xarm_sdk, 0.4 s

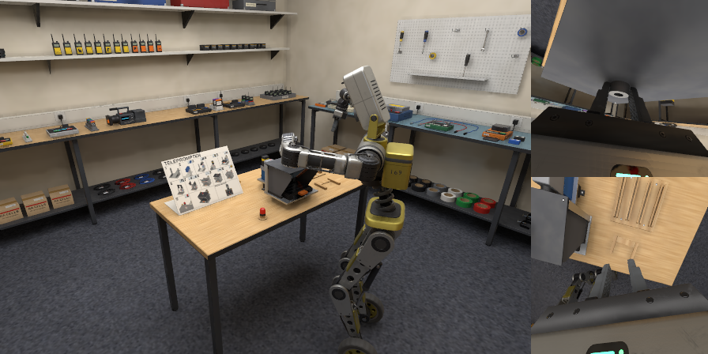R 306 -400 368, 26 0 -97, 0 -100 0, 30. L 467 -123 244, 9 -63 -77, 99 14 0, 33. Base. Camera -51 1502 874, 36 -85 -39, -92 -38 -1
right.set_servo_cartesian([305.6, -399.7, 368.3, -179.9, -15.0, -0.1])
right.set_gripper_position(229)
left.set_servo_cartesian([466.8, -122.7, 243.9, -180.0, 39.7, 97.9])
left.set_gripper_position(256)
base.move(0.0, 0.0, 0.0)

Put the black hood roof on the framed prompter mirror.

right.set_servo_cartesian([305.2, -399.8, 368.5, -179.9, -15.0, -0.1])
left.set_servo_cartesian([466.4, -122.3, 235.5, -180.0, 39.7, 97.9])
left.set_gripper_position(0)
base.move(-0.1, -0.1, 0.0)
